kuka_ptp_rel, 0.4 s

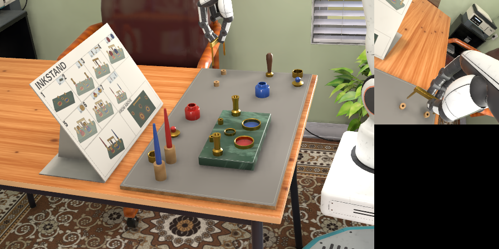R joints 35 12 96 15 51 -61, 618 -278 906, 0 1 -100, 100 -5 0, 4, tips 21 53 177, 33 78 178, 9 78 178, -14 61 80, -31 59 72. Torso joints 322. Camera -6 1199 1513, 40 -77 -50, -91 -41 -8

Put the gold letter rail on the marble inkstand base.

PTP_REL {A1 -5.54, A2 -6.62, A3 5.32, A4 -15.16, A5 -6.19, A6 30.86}
GRIP(0.0)
